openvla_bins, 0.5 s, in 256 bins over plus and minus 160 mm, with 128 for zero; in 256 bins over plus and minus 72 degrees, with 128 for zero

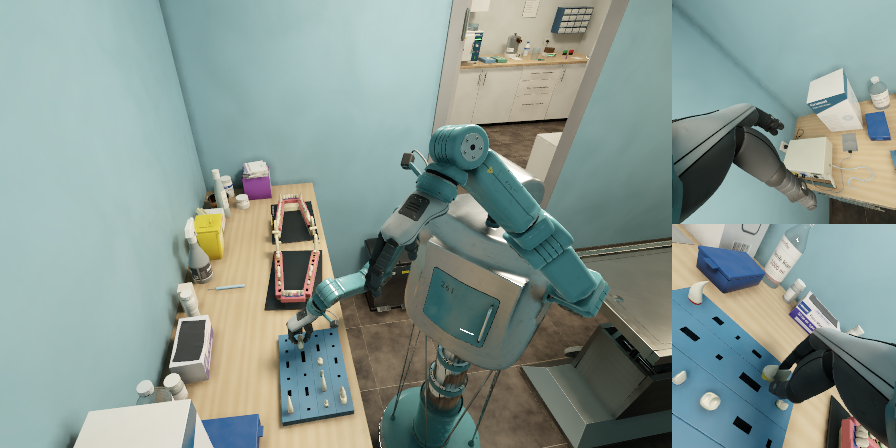R -119 390 1204, 1 81 58, -99 11 -14, 6, tips 15 32 124, 15 63 126, 7 44 64. L 97 76 604, -5 84 54, 68 -37 63, 96, tips 15 12 123, 21 -106 124, 4 -106 125. Base. Camera 1108, -1 -81 -58

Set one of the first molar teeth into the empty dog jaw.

98 43 184 128 129 129 0 128 128 128 128 128 128 128 128 128 128 128 128 128 128 128 255 128 128 128 128 128 128 128 128 128 128 128 128
